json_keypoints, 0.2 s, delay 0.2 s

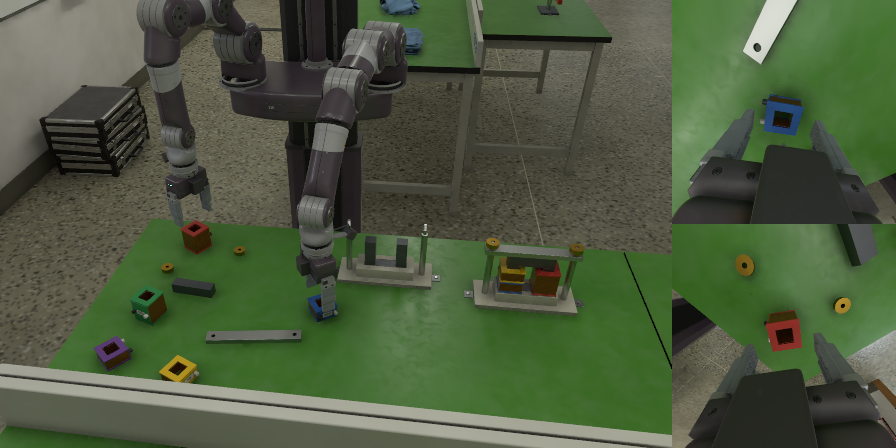R 342 -284 109, 1 0 -100, 85 -53 1, 82. L 565 75 58, 0 1 -100, -86 -52 0, 82. Base. Camera 1545 233 948, -81 -10 -58, -10 99 -2
{"right": {"points": [340.8, -283.9, 228.5, 299.1, -257.1, 108.0, 385.0, -311.1, 109.1]}, "left": {"points": [565.7, 74.9, 177.6, 521.8, 49.3, 57.6, 608.9, 101.7, 57.6]}, "base": [0.0, 0.0, 0.000]}

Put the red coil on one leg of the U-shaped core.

{"right": {"points": [340.2, -294.3, 212.9, 298.3, -267.5, 92.5, 383.4, -322.9, 93.4]}, "left": {"points": [565.8, 75.1, 177.6, 521.9, 49.5, 57.6, 609.0, 101.9, 57.6]}, "base": [0.0, -0.1, 0.000]}
